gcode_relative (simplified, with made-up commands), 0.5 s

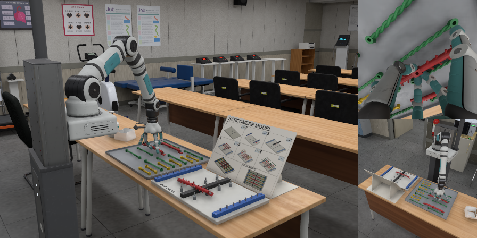R 525 295 760, 0 0 -100, 100 9 0, 12, tips 0 -14 146, 98 -32 140, 7 12 146, -7 12 146, -100 -32 140. Base. Camera -332 -1441 1404, 50 83 -24, 86 -51 -1

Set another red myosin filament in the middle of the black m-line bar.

G91 G1 X-5.9 Y-78.4 Z45.1 A0.0 B0.0 C0.0 S0.0
M100 (thumb) 0.0 -2.1 1.3
M100 (index) -5.4 1.7 2.8
M100 (middle) 0.7 0.8 1.0
M100 (ring) -1.4 0.0 0.1
